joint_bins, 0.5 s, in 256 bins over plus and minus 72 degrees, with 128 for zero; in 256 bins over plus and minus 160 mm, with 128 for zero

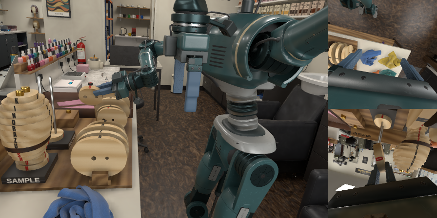R joints 75 33 -103 120 -2 -95 77, 522 -123 1066, 94 -15 -31, 0 91 -42, 17. L joints 10 114 8 130 -61 88 -141, 292 335 1191, 0 0 -100, 0 100 0, 110. Torso joints 495. Base. Camera 399 786 1324, -14 -93 -34, -99 13 6

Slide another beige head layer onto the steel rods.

150 114 116 99 138 131 78 0 128 128 128 128 128 128 128 255 129 128 128 128
